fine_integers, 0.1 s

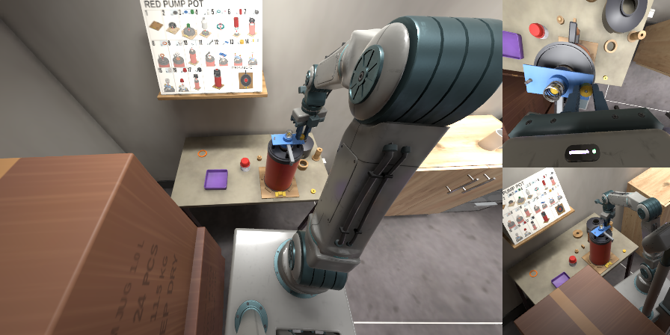R 498 -30 1043, 0 0 -100, 33 -94 0, 23. Base. Head 2 54. Camera -4 153 1512, 58 2 -81, 4 -100 0
49819,-3021,104332,-30947,-5267,53,2318,0,0,0,383,9477

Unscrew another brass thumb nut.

49825,-3012,104324,-28595,-12977,62,1756,5,1,1,373,9473
